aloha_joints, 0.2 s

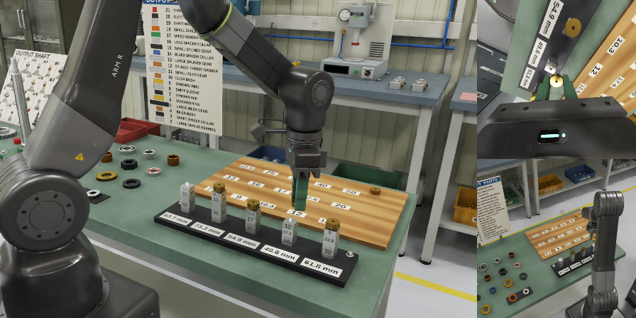R joints 27 33 94 0 53 -149, 435 -262 94, 0 0 -100, 84 54 0, 24. Torso joints 381. Base. Camera -263 -513 468, 81 45 -37, 50 -87 2
[0.465, 0.584, 1.638, -0.005, 0.917, -2.601, 0.22, 0.381, 0.000, 0.000, 0.000]

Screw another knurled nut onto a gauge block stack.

[0.472, 0.562, 1.684, 0.003, 0.899, -2.866, 0.00, 0.381, 0.000, 0.000, 0.000]
